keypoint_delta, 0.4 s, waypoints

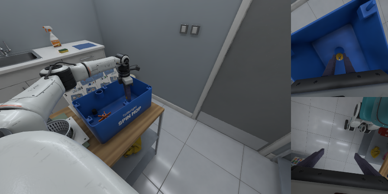R 378 247 -64, 0 100 0, -83 0 56, 128. L -122 473 567, 1 100 -1, 50 -1 -87, 29. Base. Head 34 40. Camera 569, 0 65 76, 100 0 0

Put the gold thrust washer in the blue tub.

R500500500 L500511500497499504502499495
